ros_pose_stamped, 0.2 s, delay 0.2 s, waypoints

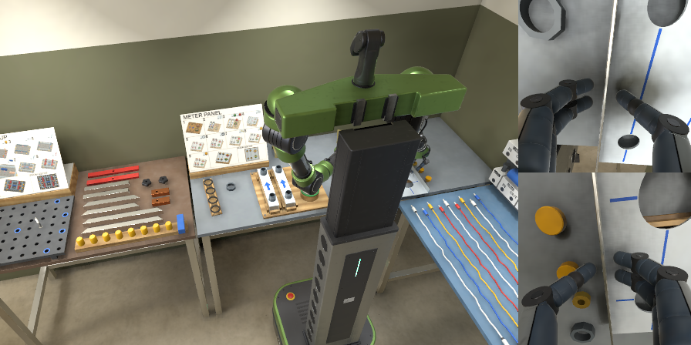R 361 -578 44, 0 0 -100, 5 100 0, 19, tips 0 -18 144, 12 18 146, -12 18 146. L 375 -261 43, 0 1 -100, -5 -100 -1, 25, tips 0 22 146, 12 -21 147, -12 -21 147. Base. Camera -908 538 1423, 71 -16 -68, -24 -97 -2
right_pose: {position: {x: 0.3608, y: -0.5777, z: 0.0436}, orientation: {x: -0.025, y: -1.000, z: -0.002, w: 0.000}}
right_gripper: {position: 0.0194}
right_thumb: {thumb_x: 0.0000, thumb_y: -0.0181, thumb_z: 0.1441}
right_index: {index_x: 0.0115, index_y: 0.0185, index_z: 0.1457}
right_middle: {middle_x: -0.0115, middle_y: 0.0185, middle_z: 0.1456}
left_pose: {position: {x: 0.3755, y: -0.2613, z: 0.0433}, orientation: {x: -1.000, y: 0.025, z: 0.000, w: 0.004}}
left_gripper: {position: 0.0255}
left_thumb: {thumb_x: 0.0000, thumb_y: 0.0219, thumb_z: 0.1456}
left_index: {index_x: 0.0115, index_y: -0.0207, index_z: 0.1467}
left_middle: {middle_x: -0.0115, middle_y: -0.0207, middle_z: 0.1467}
base: {forward: 0.0000, left: 0.0000, turn_left: 0.000}

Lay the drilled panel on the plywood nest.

right_pose: {position: {x: 0.3608, y: -0.5778, z: 0.0442}, orientation: {x: -0.025, y: -1.000, z: -0.001, w: -0.003}}
right_gripper: {position: 0.0084}
right_thumb: {thumb_x: 0.0000, thumb_y: -0.0119, thumb_z: 0.1456}
right_index: {index_x: 0.0115, index_y: 0.0117, index_z: 0.1465}
right_middle: {middle_x: -0.0115, middle_y: 0.0131, middle_z: 0.1463}
left_pose: {position: {x: 0.3757, y: -0.2612, z: 0.0444}, orientation: {x: -1.000, y: 0.020, z: 0.000, w: 0.003}}
left_gripper: {position: 0.0090}
left_thumb: {thumb_x: 0.0000, thumb_y: 0.0131, thumb_z: 0.1456}
left_index: {index_x: 0.0115, index_y: -0.0120, index_z: 0.1467}
left_middle: {middle_x: -0.0115, middle_y: -0.0120, middle_z: 0.1467}
base: {forward: -0.0001, left: 0.0005, turn_left: 0.000}
